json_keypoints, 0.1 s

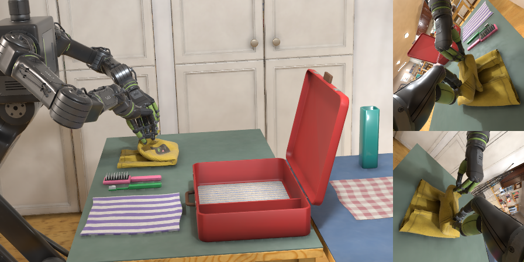R 393 -54 94, 32 5 -95, 35 92 17, 0, tips 16 37 125, 21 52 126, 8 52 126, -13 47 122, -28 48 110. L 395 72 96, 32 -5 -95, -35 92 -17, 0, tips 10 -49 120, 23 -54 126, 3 -58 127, -12 -48 122, -27 -50 109. Base. Camera 514 -2010 672, 2 96 -28, 100 -4 -5
{"right": {"points": [355.6, -60.7, 207.6, 389.9, -63.6, 92.3, 396.9, -45.1, 95.6], "thumb": [15.9, 37.1, 125.0], "index": [21.3, 51.7, 126.1], "middle": [8.4, 52.4, 126.2], "ring": [-12.7, 47.1, 122.0], "little": [-28.0, 48.5, 109.6]}, "left": {"points": [357.0, 78.3, 209.3, 391.7, 81.5, 94.1, 398.7, 63.1, 97.4], "thumb": [10.3, -48.6, 120.2], "index": [22.9, -54.3, 125.6], "middle": [2.5, -58.3, 127.0], "ring": [-12.4, -48.0, 121.6], "little": [-27.3, -50.0, 109.0]}, "base": [0.0, 0.0, 0.000]}

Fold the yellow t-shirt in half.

{"right": {"points": [341.1, -60.5, 205.1, 385.8, -63.2, 93.3, 392.3, -44.7, 97.2], "thumb": [20.0, 76.7, 104.1], "index": [18.6, 28.0, 114.6], "middle": [4.9, 40.9, 119.8], "ring": [-12.7, 47.0, 122.0], "little": [-27.9, 48.5, 109.6]}, "left": {"points": [342.5, 78.3, 206.3, 387.5, 82.0, 94.6, 394.1, 63.5, 98.4], "thumb": [19.0, -73.7, 106.0], "index": [19.7, -34.1, 116.5], "middle": [4.5, -43.3, 119.6], "ring": [-12.4, -48.5, 121.6], "little": [-27.2, -50.6, 109.0]}, "base": [-0.1, 0.1, 0.000]}
